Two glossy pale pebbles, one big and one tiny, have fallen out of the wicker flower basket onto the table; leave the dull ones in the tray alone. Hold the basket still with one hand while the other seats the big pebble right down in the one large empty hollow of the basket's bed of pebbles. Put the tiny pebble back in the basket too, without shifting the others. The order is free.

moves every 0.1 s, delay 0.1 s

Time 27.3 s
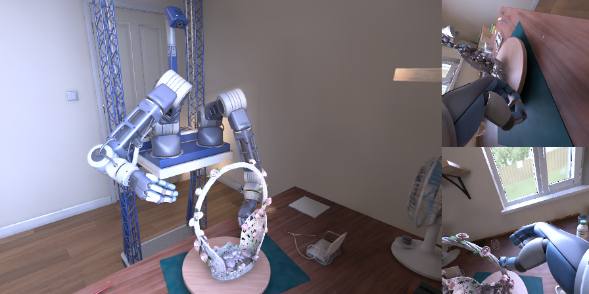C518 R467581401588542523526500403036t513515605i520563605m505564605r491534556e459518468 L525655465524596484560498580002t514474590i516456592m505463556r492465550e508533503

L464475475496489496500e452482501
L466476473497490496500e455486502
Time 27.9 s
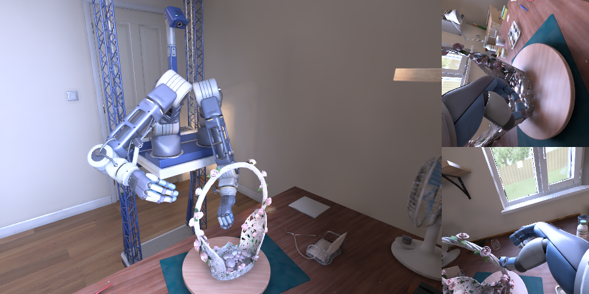C518 R467581401588542523526500403036t513515605i520563605m505564605r491534556e459518468 L507642445534593484544500590002t515474590i516456592m505463556r492465550e484525503

L511509468
L511513477
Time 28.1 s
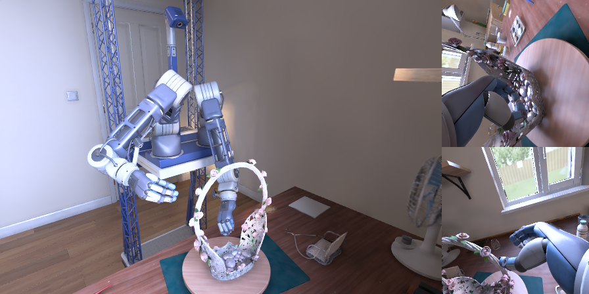C518 R467581401588542523526500403036t513515605i520563605m505564605r491534556e459518468 L508643436534593484543500590002t515474590i516456592m505463556r492465550e487528501

L509514485
L507512490499500500500
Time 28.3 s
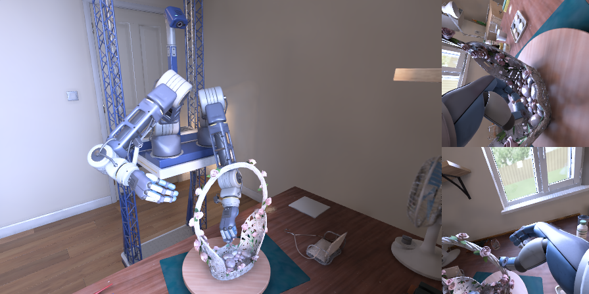C518 R467581401588542523526500403036t513515605i520563605m505564605r491534556e459518468 L511646431534593484543500590002t515474590i516456592m505463556r492465550e491532500

L505507495
hold
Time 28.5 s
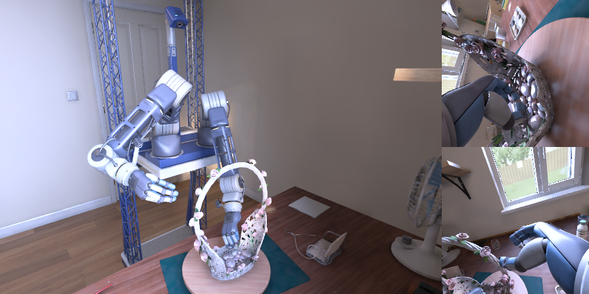C518 R467581401588542523526500403036t513515605i520563605m505564605r491534556e459518468 L512649429534593484543500590002t515474590i516456592m505463556r492465550e492536499

hold
hold
